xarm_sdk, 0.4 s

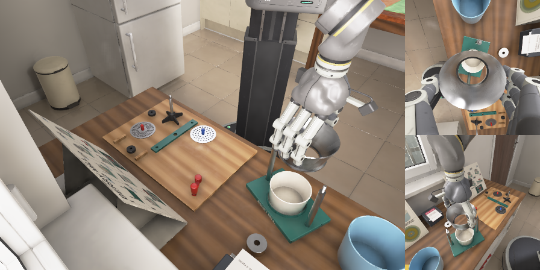R 667 106 1005, 0 0 -100, 76 -65 0, 131, tips 0 -80 176, 30 68 178, 0 74 177, -30 68 178. Base. Camera 1193 -23 1461, -72 -16 -68, -22 98 -1
arm.set_servo_cartesian([666.8, 106.0, 1005.0, 180.0, 0.1, 49.5])
arm.set_gripper_position(731)
arm.move_thumb(0.0, -80.1, 175.7)
arm.move_index(30.3, 67.8, 177.9)
arm.move_middle(0.0, 74.2, 177.3)
arm.move_ring(-30.3, 68.0, 178.3)
base.move(0.0, 0.0, 0.0)

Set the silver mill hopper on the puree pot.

arm.set_servo_cartesian([667.3, 105.0, 998.8, 180.0, -0.1, 49.5])
arm.set_gripper_position(647)
arm.move_thumb(0.0, -62.9, 178.6)
arm.move_index(30.3, 60.2, 178.4)
arm.move_middle(0.0, 60.2, 179.3)
arm.move_ring(-30.3, 60.5, 178.5)
base.move(-0.1, 0.0, 0.0)
